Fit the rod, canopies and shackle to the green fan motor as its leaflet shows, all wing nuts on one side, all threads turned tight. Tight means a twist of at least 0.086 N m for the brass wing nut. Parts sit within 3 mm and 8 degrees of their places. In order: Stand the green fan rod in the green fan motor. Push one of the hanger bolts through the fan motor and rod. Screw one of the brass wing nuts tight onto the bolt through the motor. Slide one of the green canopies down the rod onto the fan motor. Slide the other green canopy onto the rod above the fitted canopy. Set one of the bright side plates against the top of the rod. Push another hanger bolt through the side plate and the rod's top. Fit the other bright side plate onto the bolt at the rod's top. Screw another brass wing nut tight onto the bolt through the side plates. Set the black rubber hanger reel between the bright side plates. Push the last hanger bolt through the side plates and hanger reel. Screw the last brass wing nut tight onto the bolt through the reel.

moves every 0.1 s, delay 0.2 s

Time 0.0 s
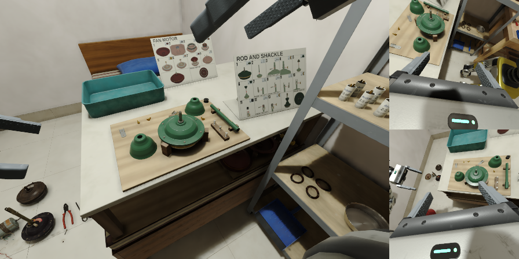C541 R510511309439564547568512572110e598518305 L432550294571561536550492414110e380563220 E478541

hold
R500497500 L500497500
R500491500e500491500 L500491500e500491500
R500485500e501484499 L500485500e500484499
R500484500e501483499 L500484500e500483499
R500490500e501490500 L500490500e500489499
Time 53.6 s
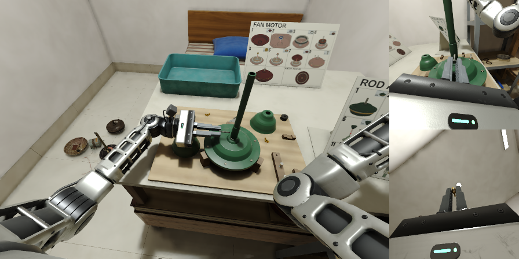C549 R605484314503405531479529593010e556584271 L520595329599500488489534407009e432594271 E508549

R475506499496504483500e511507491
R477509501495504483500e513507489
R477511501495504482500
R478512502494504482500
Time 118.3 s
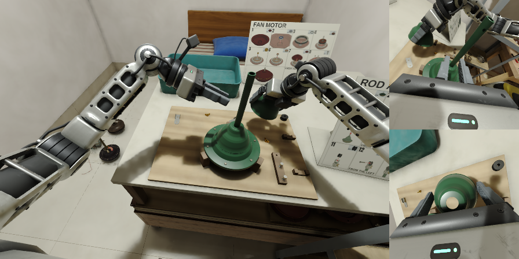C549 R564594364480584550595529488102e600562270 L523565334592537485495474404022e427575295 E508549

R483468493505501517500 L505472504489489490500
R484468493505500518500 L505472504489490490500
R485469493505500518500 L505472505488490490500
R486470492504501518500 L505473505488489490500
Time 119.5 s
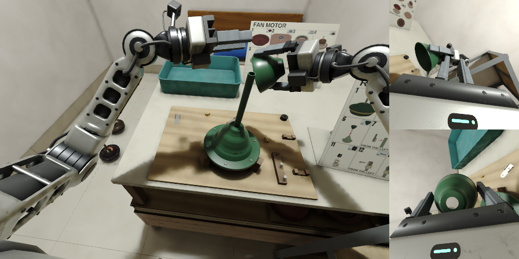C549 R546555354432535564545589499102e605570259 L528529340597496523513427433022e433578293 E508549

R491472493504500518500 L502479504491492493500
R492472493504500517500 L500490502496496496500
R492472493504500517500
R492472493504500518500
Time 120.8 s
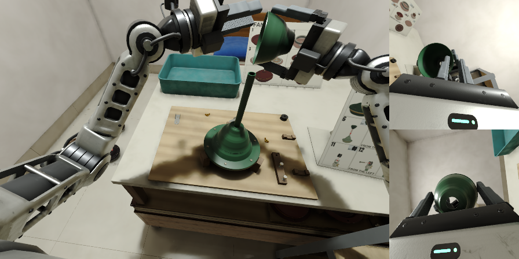C549 R540534349425494566501599510102e599578256 L531521342593490535512418445022e439579293 E508549

L508503498
hold
L500500500
hold
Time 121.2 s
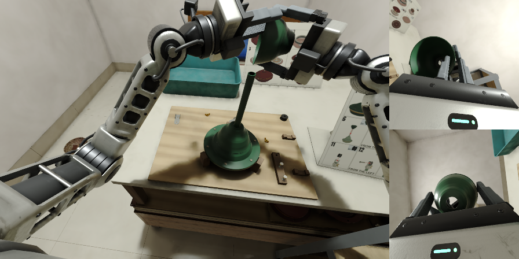C549 R540534349425494566501599510102e599578256 L539523340593491535512418445022e445579293 E508549

L500500500500500500478
hold
hold
R500501500500500500506
hold
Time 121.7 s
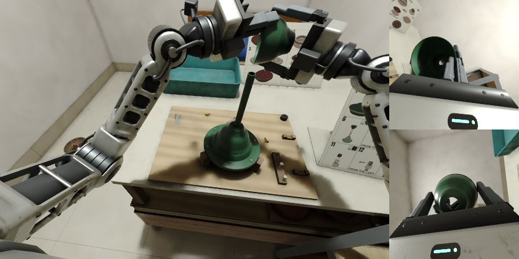C549 R540534349425494566501599511102e599578256 L539523340593491535513417445005e445579293 E508549

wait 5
L500498500
hold
hold
hold
R500500500
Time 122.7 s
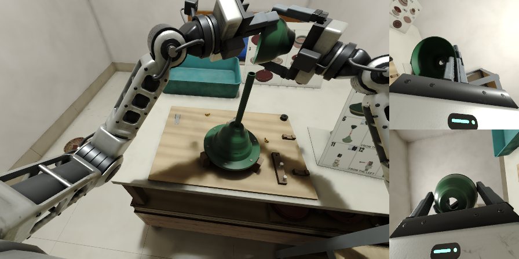C549 R540534349426494566501599511102e599578256 L539523340593492535513417445005e445579293 E508549

hold
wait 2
R500501500500500500510
hold
hold
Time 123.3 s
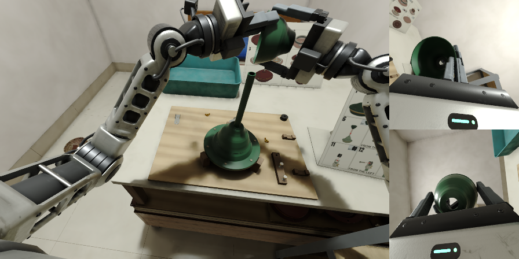C549 R540533349425494566501599511101e599578256 L539523340593491535513417445005e445579293 E508549

L501501500
R506500494
R521502481
R533505471
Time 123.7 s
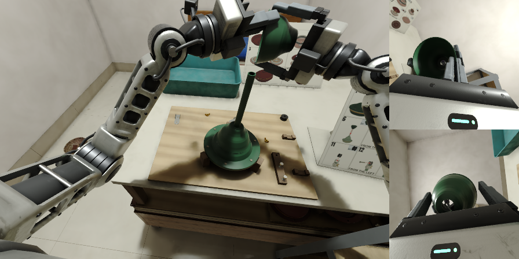C549 R540534349425494566501599511110e599578256 L539523340593490535512418445004e446579293 E508549

R536511471
R527520482
R511533501
R499543517 L500500499501500503500
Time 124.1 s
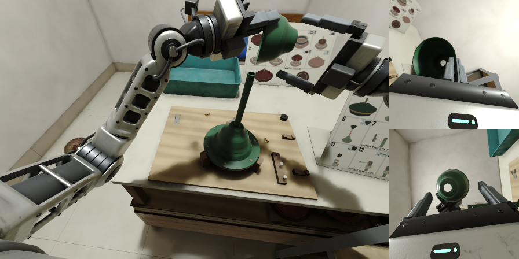C549 R553537338426494567501599511110e605579243 L539523340593491535512418445004e446579293 E508549

R494548523e474519507 L501501495504500510500
R493548522 L502500492505500515500
R493548522499500500500 L502499490506501517500
R494547522 L502500490506501518500
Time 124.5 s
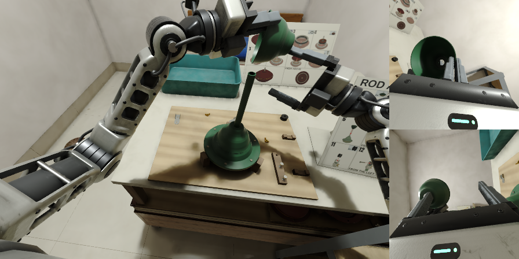C549 R553555344425493566501599511110e598586241 L540523339594499535520421442005e445577295 E508549

R494547522 L501501491506501518500
R493547522 L501501491506501518500
R494547522 L501500491506501518500
R495540519 L501500491506501518500
